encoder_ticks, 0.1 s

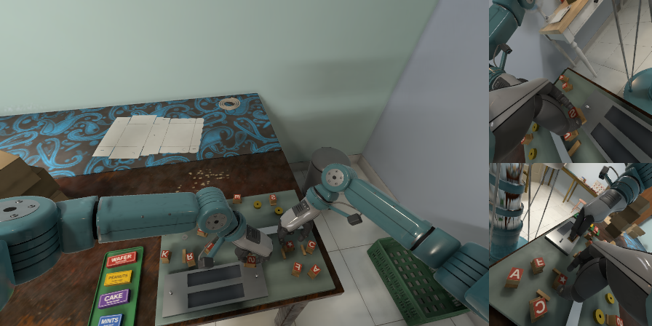R joints 29 35 -35 85 78 -81 -69, 391 -197 814, -13 -1 -99, -4 100 0, 21, tips 15 22 124, 15 72 126, 6 43 75. L joints 70 9 -102 86 79 -45 -26, 351 -72 832, 2 11 -99, 20 97 12, 8, tips 15 -31 124, 15 -63 125, 7 -45 63. Torso joints 363. Base. Camera 130 -14 1420, 69 -12 -72, -18 -98 0
2373,2444,1651,3018,2939,1129,1265,21,15,22,124,15,72,126,6,43,75,2846,2155,884,3025,2946,1537,1754,8,15,-31,124,15,-63,125,7,-45,63,363,0,0,2048

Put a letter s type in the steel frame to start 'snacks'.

2384,2427,1638,2993,2937,1121,1244,20,15,22,124,15,71,125,6,44,74,2834,2149,909,2978,3110,1456,1411,0,16,-40,121,17,-54,122,7,-45,62,363,0,0,2048
